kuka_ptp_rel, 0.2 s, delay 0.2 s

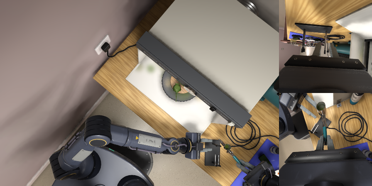R joints 10 28 -43 58 27 102 69, 444 -459 136, 6 45 -89, 91 -39 -14, 11. L joints -34 56 24 87 -113 11 82, 450 -324 65, 39 -78 -50, 90 45 0, 28. Torso joints 306. Camera 423 17 1190, 7 4 -100, 49 -87 0

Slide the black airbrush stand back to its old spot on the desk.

R: PTP_REL {A1 0.15, A2 0.18, A3 -0.13, A4 0.63, A5 0.26, A6 -0.95, A7 0.41}
R: GRIP(0.0)
